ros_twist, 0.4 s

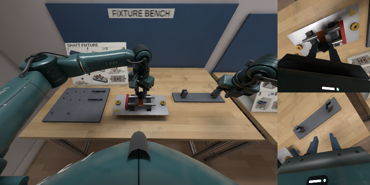R 431 -398 153, 37 -17 -91, -40 -92 1, 38. L 454 -10 124, 0 0 -100, 58 82 0, 35. Base. Head 0 46. Camera 110 0 492, 70 0 -72, 0 -100 0

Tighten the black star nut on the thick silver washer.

right_twist: {linear: {x: 0.000, y: 0.000, z: 0.000}, angular: {x: 0.00, y: 0.00, z: 0.00}}
right_gripper: {position: 0.038}
left_twist: {linear: {x: 0.000, y: -0.002, z: 0.000}, angular: {x: 0.01, y: 0.01, z: -0.82}}
left_gripper: {position: 0.000}
cmd_vel: {linear: {x: 0.000, y: 0.000}, angular: {z: 0.000}}
head: {pan: 0.00, tilt: 0.00}
